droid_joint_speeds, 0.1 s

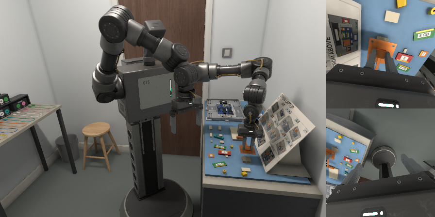R joints 146 -1 -133 107 -33 42 -161, 455 -42 1108, 0 0 -100, 0 -100 0, 110. L joints 102 46 -114 113 -72 1 114, 478 321 885, 1 -1 -100, -67 -74 0, 25. Torso joints 710. Base. Camera 1058 -462 1509, -81 43 -40, 48 88 -4

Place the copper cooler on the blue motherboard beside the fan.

[0.00, 0.01, -0.01, 0.01, 0.00, 0.00, -0.01, 0.00, 0.10, 0.46, -0.02, 0.31, -0.03, -0.04, -0.61, 0.86, 0.000, 0.000, 0.000, 0.00]
